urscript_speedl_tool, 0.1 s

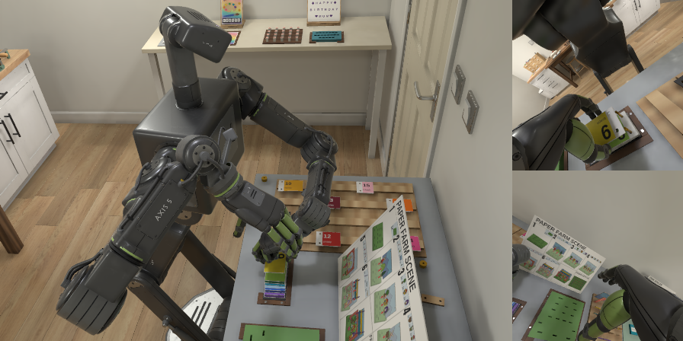R -28 649 600, 0 100 0, 96 0 -30, 96, tips 15 -12 123, 21 106 124, 4 106 125, -13 107 122, -28 104 102. L -18 993 842, -1 100 0, 99 1 -12, 55, tips 15 -12 125, 24 -81 126, 6 -82 126, -10 -41 60, -22 -41 55. Base. Camera 1069, -5 63 78, 100 7 0

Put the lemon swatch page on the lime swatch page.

speedl(in_tool([0.004, 0.000, -0.001, 0.00, 0.00, 0.00]), a=5) # right
rq_move(0) # right
set_thumb([0.000, 0.000, 0.000]) # right
set_index([0.000, 0.000, 0.000]) # right
set_middle([0.000, 0.000, 0.000]) # right
set_ring([0.000, 0.000, 0.000]) # right
set_little([0.000, 0.000, 0.000]) # right
speedl(in_tool([0.032, 0.002, 0.015, 0.00, 0.00, 0.00]), a=5) # left
rq_move(149) # left
set_thumb([0.000, 0.000, 0.000]) # left
set_index([0.000, 0.000, 0.000]) # left
set_middle([0.000, 0.000, 0.000]) # left
set_ring([0.000, 0.000, 0.000]) # left
set_little([0.000, 0.000, 0.000]) # left
set_base([0.000, 0.000, 0.00])
